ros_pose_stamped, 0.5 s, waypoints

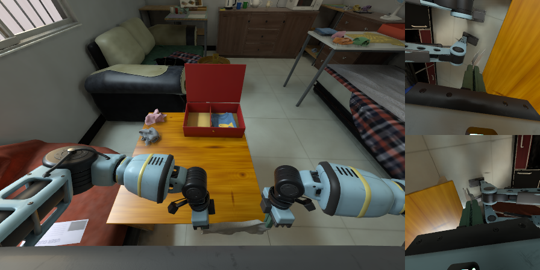R 286 -238 647, -38 5 -93, -93 0 38, 2. L 283 -8 649, -37 -14 -92, 93 -1 -37, 2. Base. Head 0 50. Camera 215 0 1227, 64 0 -77, 0 -100 0
right_pose: {position: {x: 0.2865, y: -0.2383, z: 0.6473}, orientation: {x: 0.689, y: -0.698, z: -0.151, w: 0.119}}
right_gripper: {position: 0.0024}
left_pose: {position: {x: 0.2826, y: -0.0082, z: 0.6485}, orientation: {x: -0.687, y: -0.698, z: 0.183, w: 0.085}}
left_gripper: {position: 0.0022}
base: {forward: 0.0000, left: 0.0000, turn_left: 0.000}
head: {pan: -0.001, tilt: 0.872}

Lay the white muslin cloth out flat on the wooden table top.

right_pose: {position: {x: 0.3996, y: -0.2370, z: 0.6004}, orientation: {x: 0.674, y: -0.686, z: -0.210, w: 0.175}}
right_gripper: {position: 0.0021}
left_pose: {position: {x: 0.3940, y: -0.0095, z: 0.5990}, orientation: {x: -0.665, y: -0.690, z: 0.256, w: 0.129}}
left_gripper: {position: 0.0025}
